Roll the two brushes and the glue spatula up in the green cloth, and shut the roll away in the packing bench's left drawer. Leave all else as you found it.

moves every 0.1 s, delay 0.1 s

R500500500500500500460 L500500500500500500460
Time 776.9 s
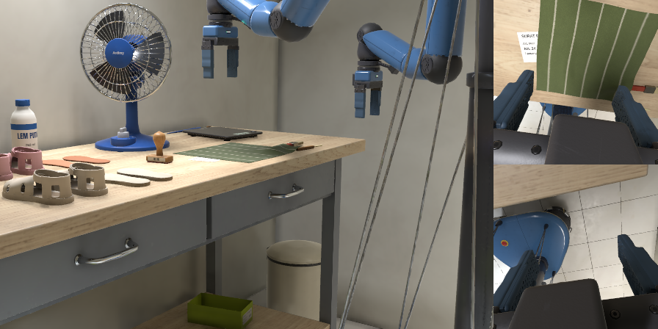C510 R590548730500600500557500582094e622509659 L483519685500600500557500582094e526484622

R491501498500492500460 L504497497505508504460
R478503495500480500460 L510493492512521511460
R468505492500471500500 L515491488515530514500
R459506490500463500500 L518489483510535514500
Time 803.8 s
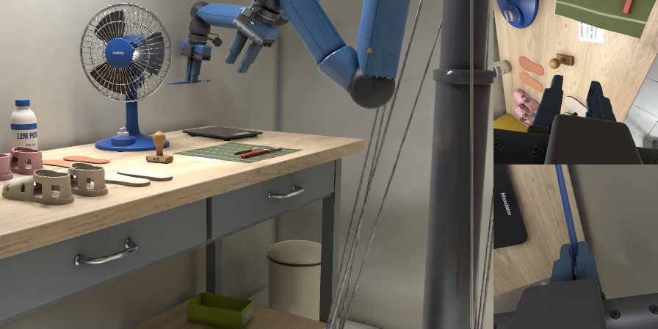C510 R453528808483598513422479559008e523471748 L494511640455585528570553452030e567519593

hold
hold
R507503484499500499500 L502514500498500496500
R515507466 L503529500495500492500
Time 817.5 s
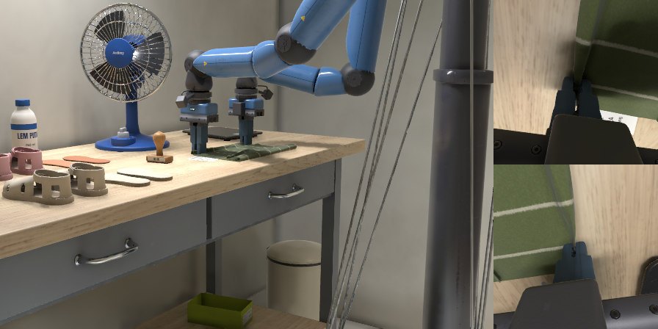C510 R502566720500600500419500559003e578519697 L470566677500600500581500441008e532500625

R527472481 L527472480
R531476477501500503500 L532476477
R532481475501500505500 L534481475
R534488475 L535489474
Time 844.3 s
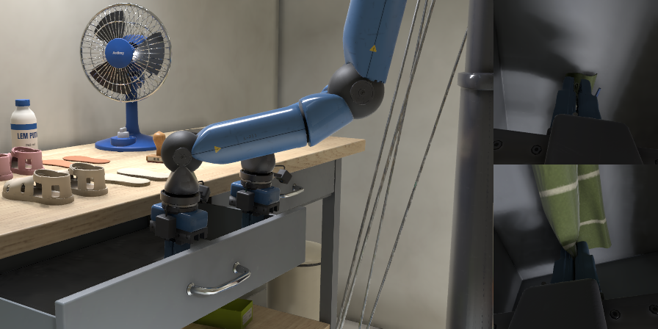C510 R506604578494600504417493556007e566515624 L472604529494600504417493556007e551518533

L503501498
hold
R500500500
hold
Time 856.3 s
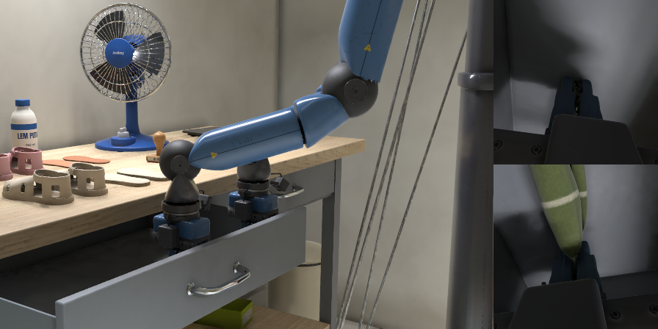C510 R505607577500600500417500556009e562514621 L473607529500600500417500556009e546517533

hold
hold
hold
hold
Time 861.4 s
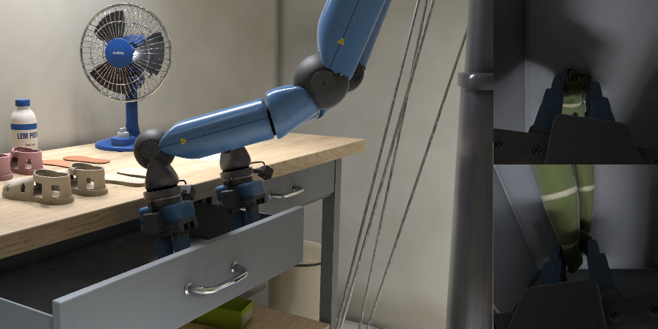C510 R503600578517598488419521555028e558513624 L471600530517598489419520555028e537515535

R498461505503500504540 L502463502505500508540
R498455508503500505540 L506458503506500509540
R497453511504500505540 L508460503506500508540
R496453512504500505540 L508466503505500506538
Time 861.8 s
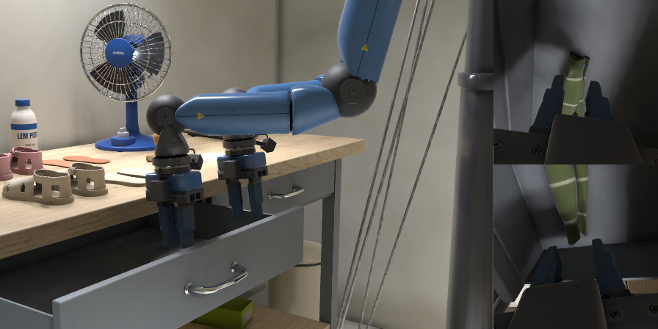C510 R502582581510599493418512556053e565516627 L472583531505600497417506556039e551518534

R496457512504500505530 L505480502503500503500
R497465510503500504500
R498480506 L499500500500500500500
hold
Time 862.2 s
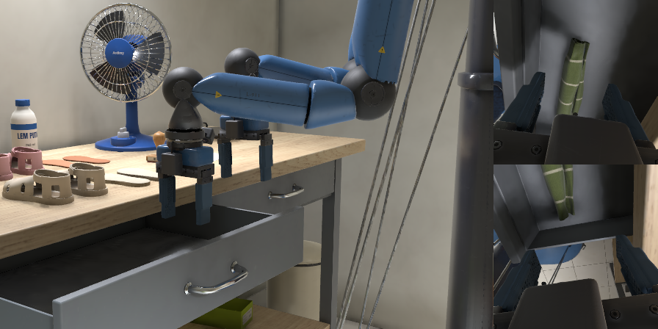C510 R501565586503600497417504556090e567516629 L474576532500600500417500556070e554518534

hold
hold
hold
hold
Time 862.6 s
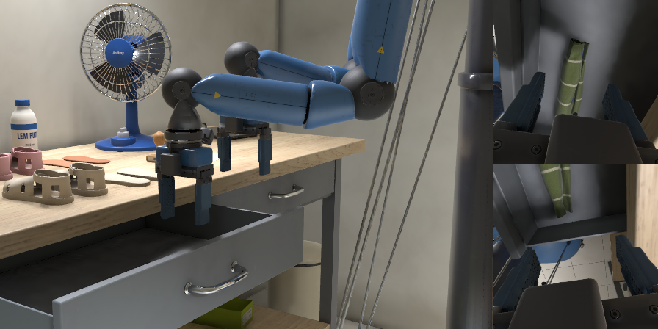C510 R501564586503600498417504556090e567516628 L474576532500600500417500556070e554518534

hold
hold
hold
R500499500
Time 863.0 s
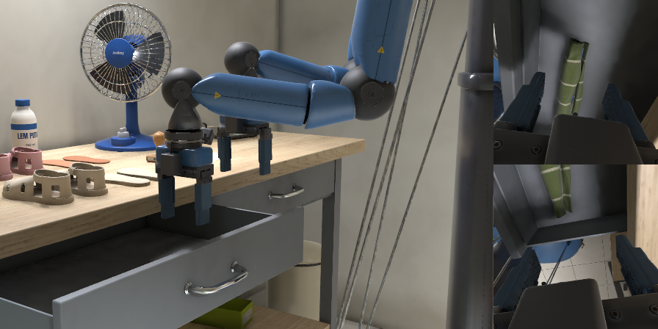C510 R501564586503600498417504556090e567516628 L474576532500600500417500556070e554518534

hold
hold
hold
hold
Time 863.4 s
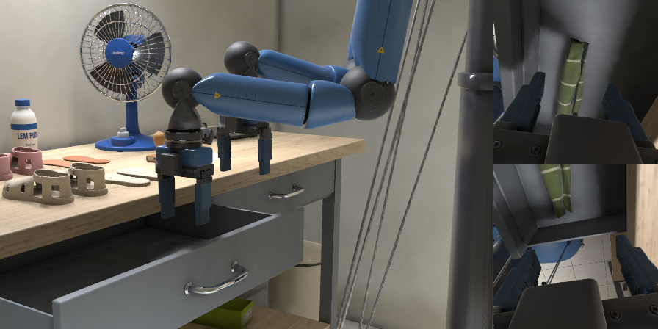C510 R501564586503600498417504556090e567516628 L474576532500600500417500556070e554518534

hold
hold
hold
R500513494502500502466 L501508501501500502486
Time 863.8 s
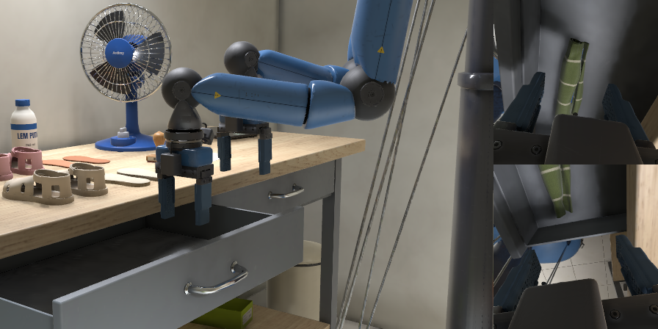C510 R501564586503600498417504556090e567516628 L474576532500600500417500556070e554518534

R501526488503500505500 L502518503502500504500
R502533484504499506500 L504524503503500504500
R502537482504499506500 L504527503503500505500
R501538481504500506500 L503529503503500505500
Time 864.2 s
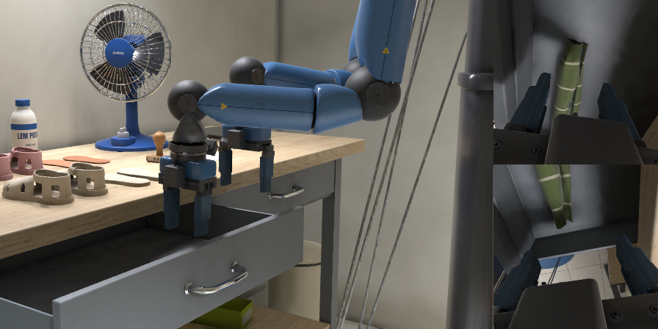C510 R501576580496600503417495555080e567516626 L475585533495600503417494556056e558519534

R501539483503500506500 L502530503503500504500
R501540487 L501527502
R501539491500500501500 L500524501
R501533496 L500520500500500501500
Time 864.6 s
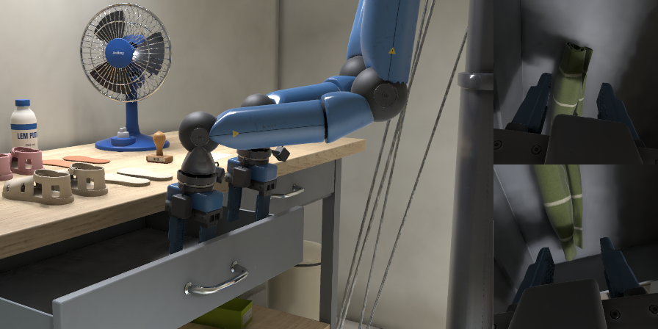C510 R501594574490599507417488555056e564514621 L476597534491599507418488555056e558519534

R500525500 L500516500
R495512503 L495507503
R490501507 L490499507
R488496508 L488496508
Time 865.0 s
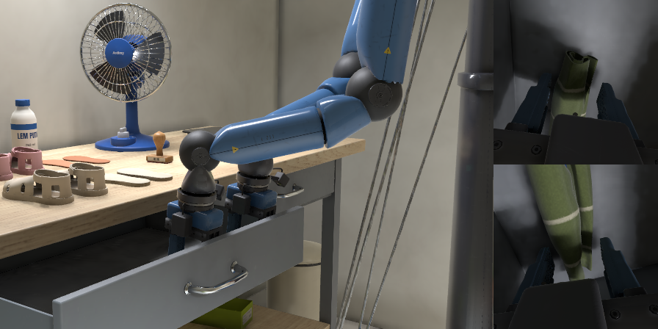C510 R500603574490599507417488555056e561513619 L474603535490599507418488555056e555519534

R488495508 L489495508
R488495508 L489495508
R488496508 L488496508
R488497508 L488497508
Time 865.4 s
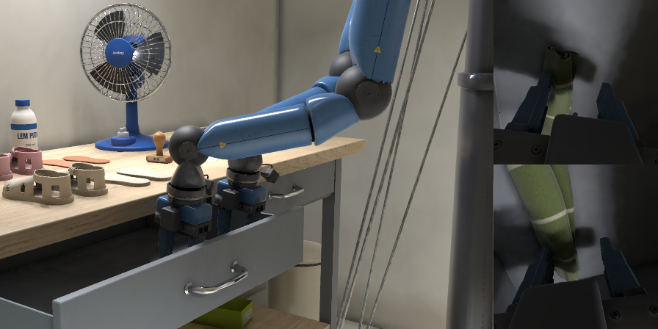C510 R495601578490599506417488555056e559513619 L469601538490599506418488555056e551518534

R490495507 L489495508
R495484504 L495485504
R501471502 L501472499
R507461503500500499500 L509463492498500497500
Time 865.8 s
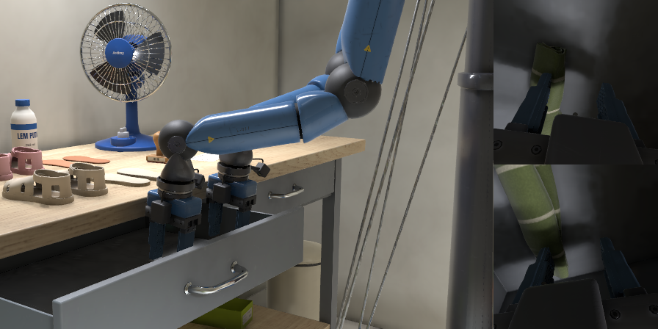C510 R491596580490599506417488555056e560513621 L465596541490599507418488555056e550518535

R512454506499500498500 L516459487497500495500
R515452509497500495500 L518461485496500494500
R516453509496500493532 L517468485495500493500
R515458509495500492500 L510482491497500495500
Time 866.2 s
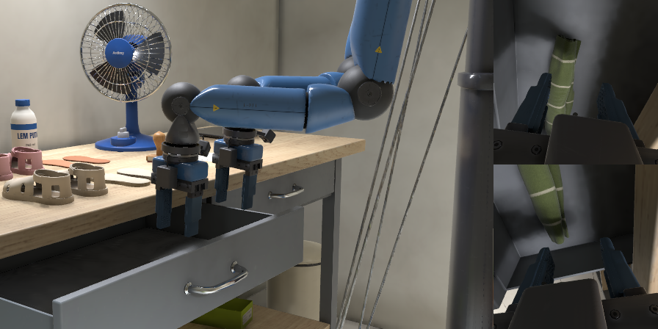C510 R496575583495600503417494555056e566516627 L472579535497600502417496556056e554518534

R513465508496500493500
R508479505498500496500 L500500499
hold
hold
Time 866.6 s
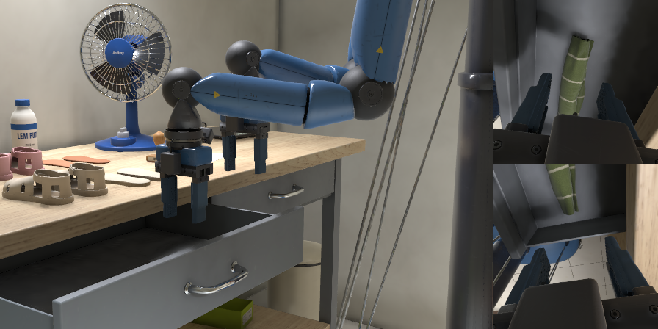C510 R501563586502600498417503556081e567516628 L474576534500600500417500556056e554518534

hold
hold
hold
L506498486500500500480
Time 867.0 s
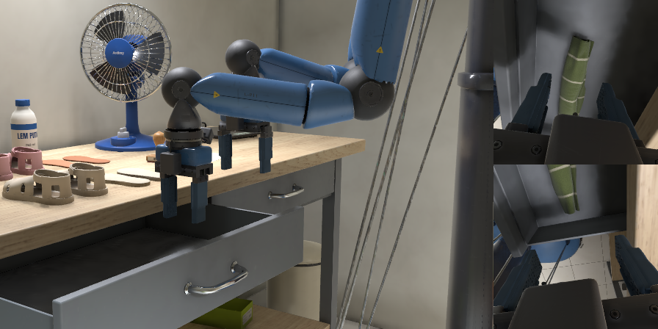C510 R501563586502600498417503556088e567516628 L474576534500600500417500556056e554518534

L513496471
L517496463501500501500
L519496459501500502500
L521496458501500502500
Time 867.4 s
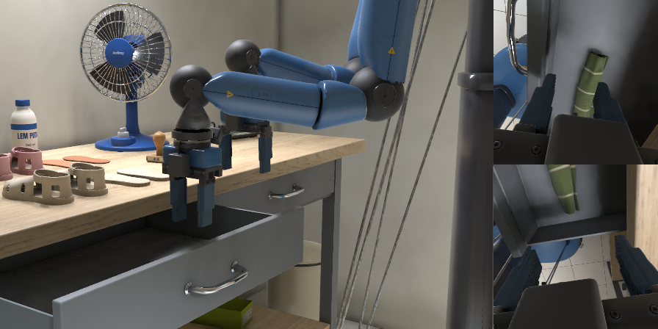C510 R501563586503600498417503556088e567516628 L480574518498600502417497556035e560519533

L523497459501500502500
L526500461501500502500
L526503465502500503500
L519513480508501508500
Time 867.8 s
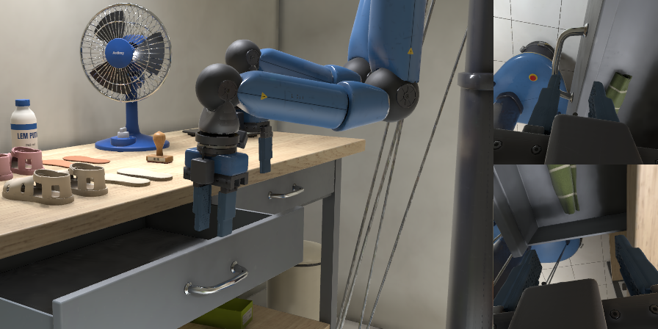C510 R501563586503600498417503556088e567516628 L491574501494600505417492556036e566519535

L511524496514502513500
L508528503516502515500
L508527504517502515500
L508526505517502515500
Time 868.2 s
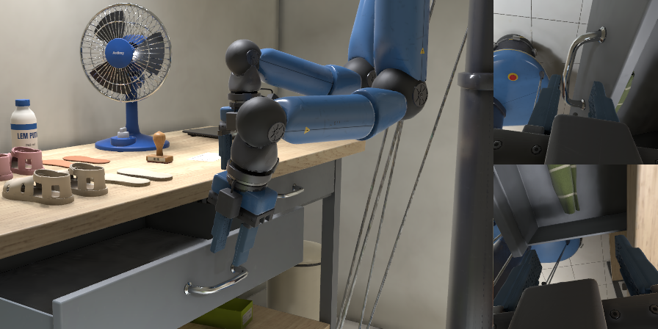C510 R501563586502600498417503556088e567516628 L495584501476594526423466553036e569519538

L506524504515501514500
L501520505509501509500
L496516507
L494513507500500500500
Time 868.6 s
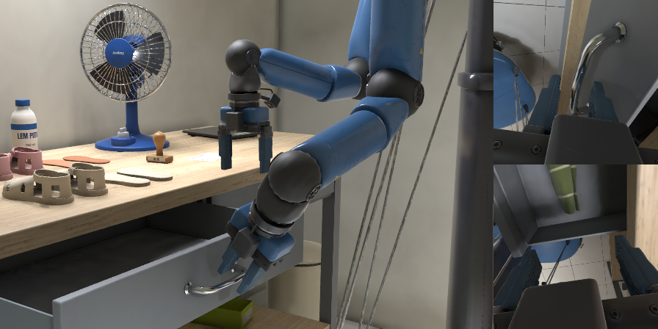C510 R501563586502600498417503556088e567516628 L496595503462582543432444546036e566519536

L495510506500500500464
L498505503
hold
hold
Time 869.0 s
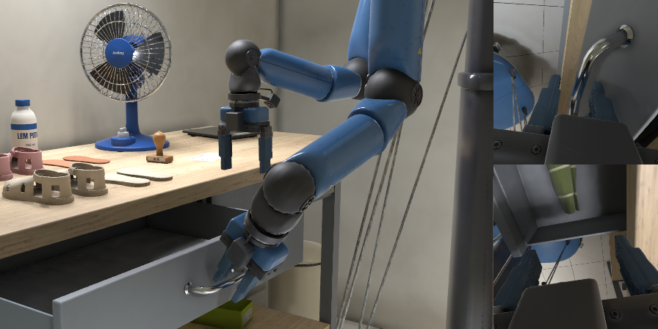C510 R501563586502600498417503556088e567516628 L495598505462582543432444546034e566519535

hold
hold
hold
L500501500500499499500
hold
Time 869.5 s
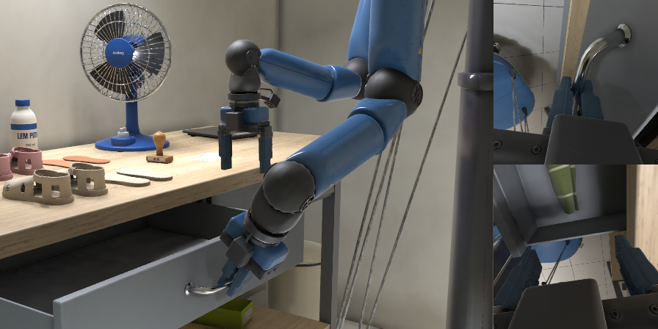C510 R501563586502600498417503556088e567516628 L495598505462582543432444547012e566519536

hold
hold
L490501507
L478501515
L467501522503499503500
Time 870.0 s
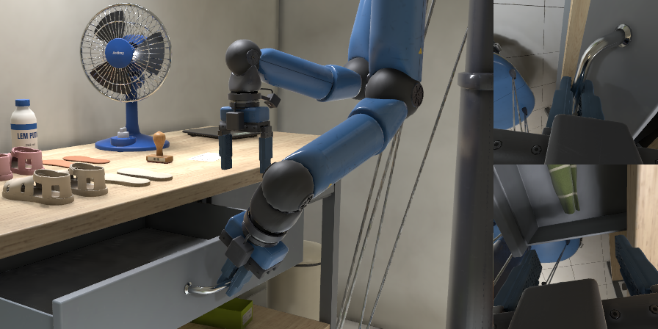C510 R501563586502600498417503555088e567516628 L492598507462582542431444547012e565519535

L462500525505500507500
L460500527507499509500
L460499527507499510500
L461499526507499510500
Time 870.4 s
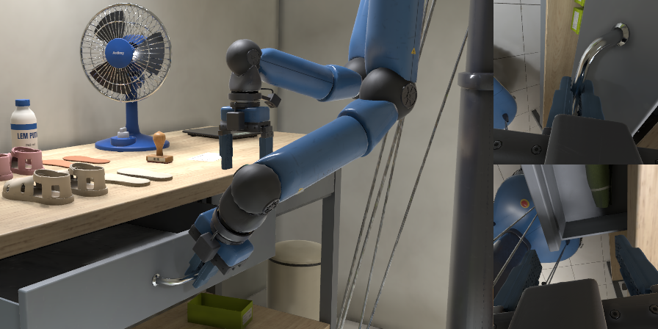C510 R501563586502600498417503556088e567516628 L475597518454574548438434543012e560519531

L462499526507499510500
L462499526507499510500
L462498526508500510500
L462498526508500509500
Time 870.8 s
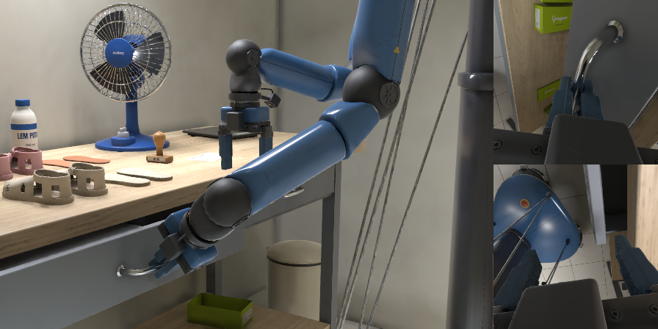C510 R501563586502600498417503556088e567516628 L458597529443561555449421535012e550518527

L464498525506499508500
L471499520504499505500
L479499515
L486499511
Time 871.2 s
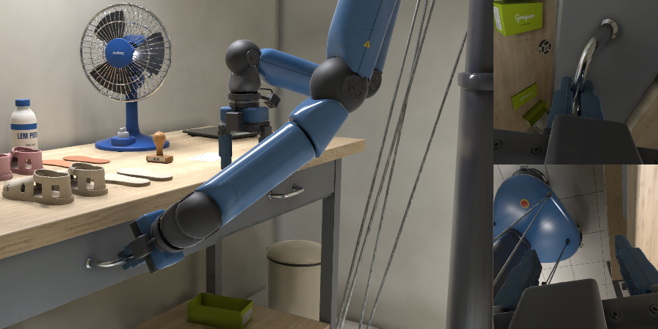C510 R501563586502600498417503556088e567516628 L444597539438551559458414530012e537514525

L491499508501499500524
L497499504
hold
L500499501
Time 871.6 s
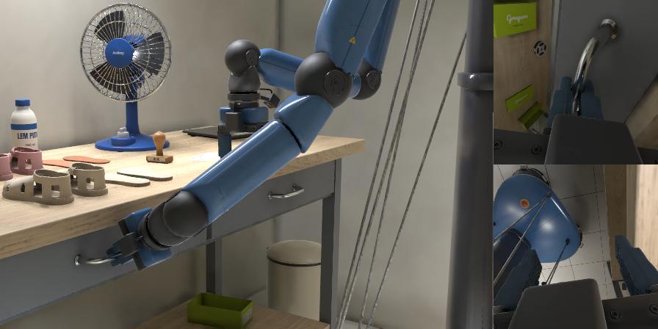C510 R501563586503600498417503556088e567516628 L440597541437551559458414529012e534513525

L500499501500500500500
hold
L500500499
hold
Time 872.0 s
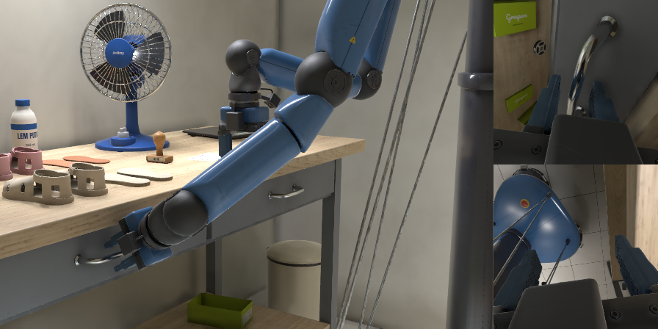C510 R501563586502600498417503556088e567516628 L440597542437551559458414529036e534513525

hold
hold
hold
L510492490499500498500
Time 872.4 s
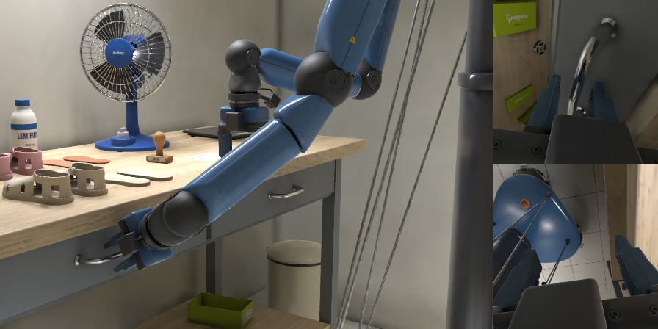C510 R501563586502600498417503556088e567516628 L440597542437551559458414529036e534513525

L522484480498500496500
L531477477497500495500
L533472478496500494500
L533468483496500494500
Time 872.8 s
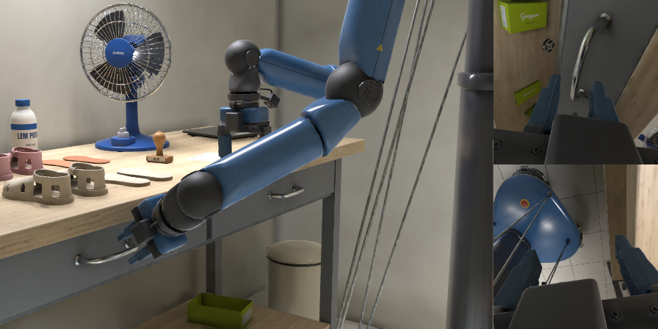C510 R501563586503600498417503556088e567516628 L452587532441558556451419533036e552518529

L531466488496500494534
L528467493497500495500
L523471496497500496500
L514483499
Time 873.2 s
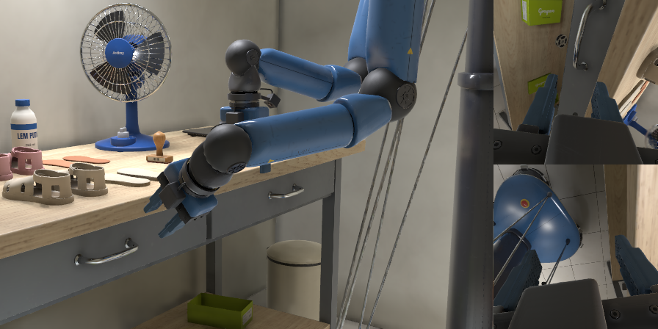C510 R501563586503600498417503556088e567516628 L463574528446565553445425537049e563519533

hold
hold
L499500500
hold
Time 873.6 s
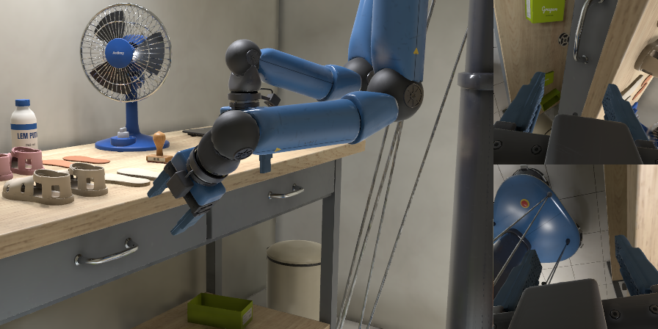C510 R501563586502600498417503556088e567516628 L466572528446566552445426537070e566519535

hold
hold
hold
hold
hold
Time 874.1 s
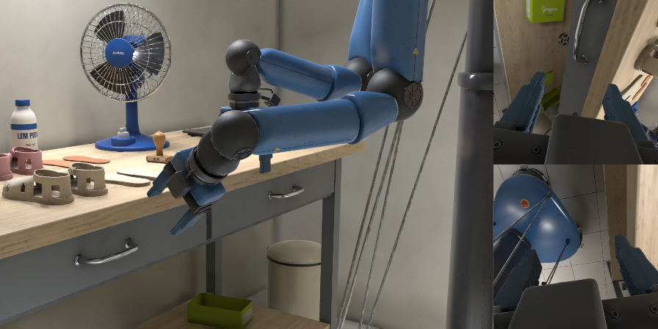C510 R501563586502600498417503556088e567516628 L466572528446566552445426537070e566519535

hold
hold
hold
hold
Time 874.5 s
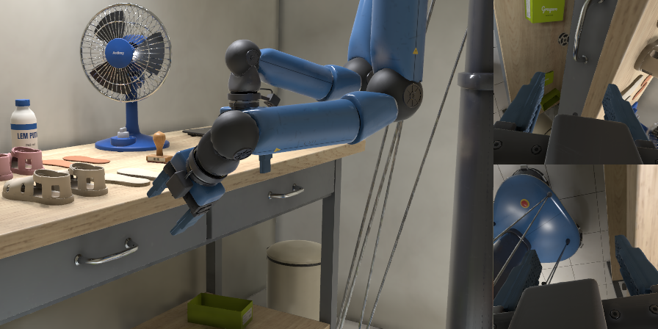C510 R501563586502600498417503556088e567516628 L466572528446566552445426537070e566519535

hold
hold
hold
hold
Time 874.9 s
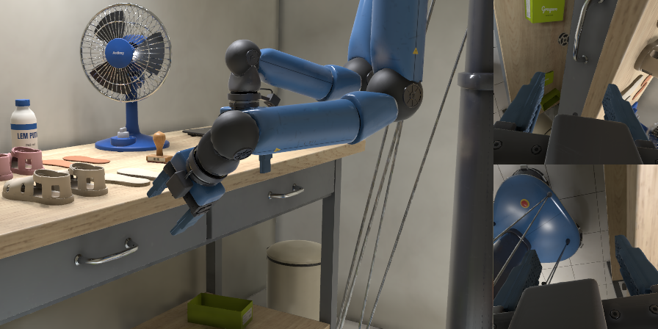C510 R501563586502600498417503556088e567516628 L466572528446566552445426537070e566519535

done
